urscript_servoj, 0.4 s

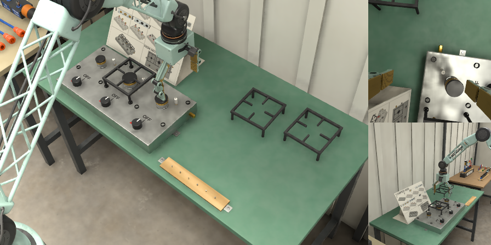R joints -7 46 90 1 44 -84, 881 111 124, 0 1 -100, -100 -1 0, 176. Torso joints 147. Camera 21 -810 1435, 43 46 -78, 67 -74 -6
servoj([-0.1242, 0.8084, 1.5722, 0.0185, 0.7610, -1.4655])
rq_move(1)
set_torso([0.147])

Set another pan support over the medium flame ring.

servoj([-0.0149, 0.8502, 1.4952, 0.0021, 0.7900, -1.5612])
